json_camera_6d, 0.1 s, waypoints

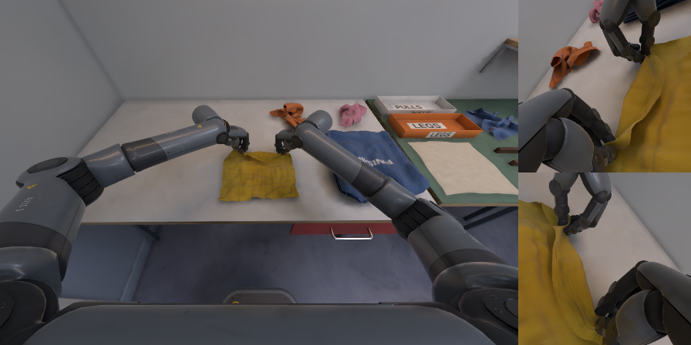R 99 -84 737, 0 62 79, -61 -63 49, 0, tips 17 46 120, 24 58 125, 6 58 124, -13 52 121. L -77 -93 742, 1 63 78, -70 56 -44, 0, tips 18 -44 121, 25 -59 125, 6 -58 125, -13 -53 121. Base. Head 0 52. Camera 1359, 0 -62 -78
{"right": {"position": [0.099, -0.084, 0.737], "rotation": [-0.793, 0.479, -0.378, -0.610, -0.625, 0.487], "gripper": 0.000, "thumb": [0.017, 0.046, 0.120], "index": [0.024, 0.058, 0.125], "middle": [0.006, 0.058, 0.124], "ring": [-0.013, 0.052, 0.121]}, "left": {"position": [-0.077, -0.093, 0.742], "rotation": [0.712, 0.544, -0.445, -0.703, 0.558, -0.442], "gripper": 0.000, "thumb": [0.018, -0.044, 0.121], "index": [0.025, -0.059, 0.125], "middle": [0.006, -0.058, 0.125], "ring": [-0.013, -0.053, 0.121]}, "base": [0.000, 0.000, 0.000], "head": [0.002, 0.901]}

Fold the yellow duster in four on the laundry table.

{"right": {"position": [0.100, -0.084, 0.737], "rotation": [-0.793, 0.479, -0.375, -0.609, -0.629, 0.484], "gripper": 0.000, "thumb": [0.022, 0.073, 0.105], "index": [0.022, 0.036, 0.115], "middle": [0.006, 0.047, 0.119], "ring": [-0.013, 0.052, 0.121]}, "left": {"position": [-0.077, -0.093, 0.742], "rotation": [0.702, 0.552, -0.450, -0.712, 0.554, -0.431], "gripper": 0.000, "thumb": [0.017, -0.037, 0.122], "index": [0.025, -0.060, 0.124], "middle": [0.006, -0.063, 0.124], "ring": [-0.014, -0.061, 0.121]}, "base": [0.000, 0.000, 0.000], "head": [0.004, 0.900]}
